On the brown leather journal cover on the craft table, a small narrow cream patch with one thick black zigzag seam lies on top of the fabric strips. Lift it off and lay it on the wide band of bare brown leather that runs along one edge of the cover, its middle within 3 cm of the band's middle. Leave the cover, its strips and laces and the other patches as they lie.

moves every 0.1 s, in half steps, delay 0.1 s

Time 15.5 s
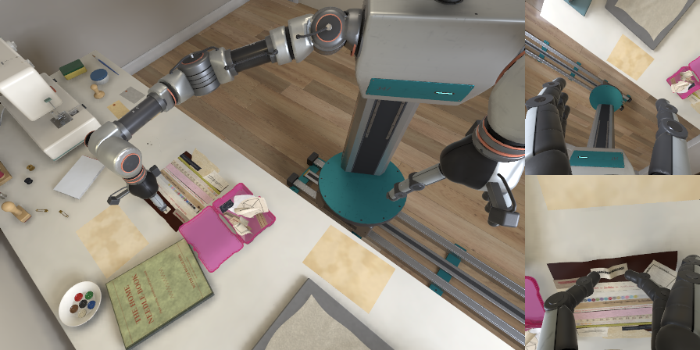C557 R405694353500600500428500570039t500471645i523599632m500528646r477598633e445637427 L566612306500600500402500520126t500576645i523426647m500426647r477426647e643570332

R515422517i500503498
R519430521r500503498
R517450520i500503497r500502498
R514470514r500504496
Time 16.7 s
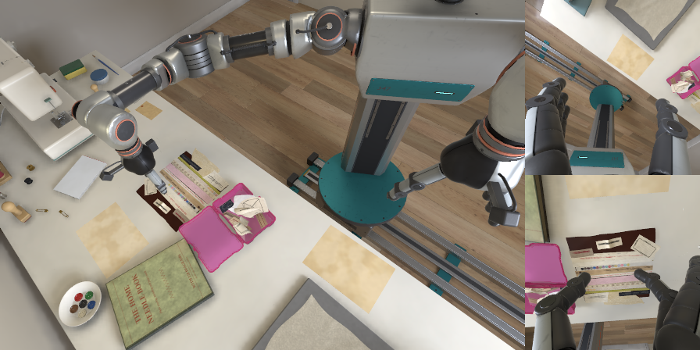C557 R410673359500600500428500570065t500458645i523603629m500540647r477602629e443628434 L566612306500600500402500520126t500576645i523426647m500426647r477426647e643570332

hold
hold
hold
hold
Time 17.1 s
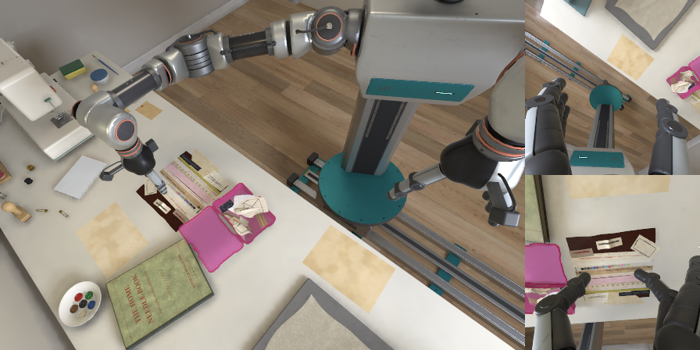C557 R410673359500600500428500570065t500458645i523603629m500540647r477602629e443628434 L566612306500600500402500520126t500576645i523426647m500426647r477426647e643570332

done
